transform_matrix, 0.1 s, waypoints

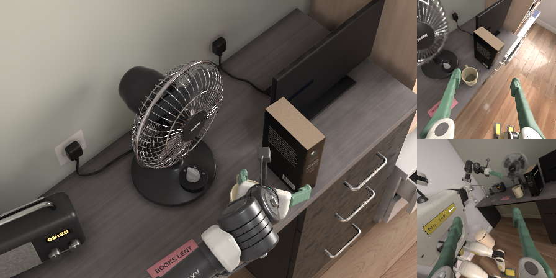R 486 -97 330, -39 92 -8, 85 32 -41, 124. L 436 532 324, 68 5 -73, 10 -99 3, 124. Camera -281 347 1619, 50 23 -84, 40 -92 -2
right matrix: 0.347 0.853 -0.390 0.486 0.231 0.325 0.917 -0.097 0.909 -0.408 -0.084 0.330; gripper: 0.124
left matrix: 0.726 0.100 0.680 0.436 0.091 -0.995 0.049 0.532 0.681 0.026 -0.731 0.324; gripper: 0.124

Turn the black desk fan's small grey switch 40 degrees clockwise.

left gripper: 0.084
